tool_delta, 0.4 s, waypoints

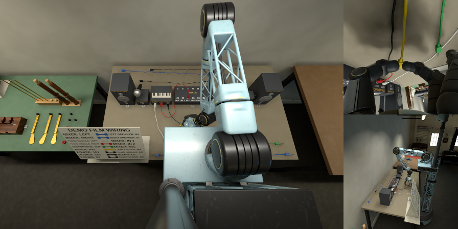R 73 1055 321, -47 88 8, -42 -14 -90, 5, tips 0 -15 158, 30 109 169, 0 13 159, -30 96 176. Base. Head 0 69. Camera 1112, 0 93 36, 100 0 0

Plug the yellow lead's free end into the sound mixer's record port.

R487509460478518494495t500517488i500488507m500472481r500499500 E500499
